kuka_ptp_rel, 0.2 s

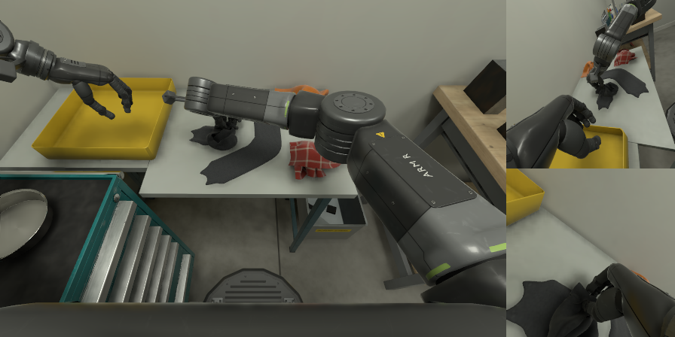R joints 80 -8 -94 58 41 -80 84, 579 92 32, 4 -8 -100, 98 -21 5, 5, tips 14 36 124, 21 55 126, 4 57 126, -13 56 122, -30 60 111. L joints 62 61 -43 82 106 -82 -40, 491 339 162, -7 -15 -99, -54 84 -9, 24, tips 15 -27 125, 21 -66 126, 4 -67 126, -12 -67 121, -27 -69 109. Torso joints 328. Base. Head 0 55. Camera 74 4 527, 56 0 -83, 0 -100 0

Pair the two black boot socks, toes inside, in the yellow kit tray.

R: PTP_REL {A1 0.07, A2 0.20, A3 0.07, A4 0.21, A5 0.03, A6 -0.06, A7 -0.05}
R: GRIP(37.4)
R: SET_thumb({thumb_x 0.0, thumb_y -8.6, thumb_z 0.3})
R: SET_index({index_x -0.3, index_y 7.1, index_z -0.3})
R: SET_middle({middle_x 0.1, middle_y 4.0, middle_z -2.1})
R: SET_ring({ring_x 0.5, ring_y 8.9, ring_z -0.9})
R: SET_little({little_x 1.0, little_y 4.0, little_z -0.5})
L: GRIP(24.2)
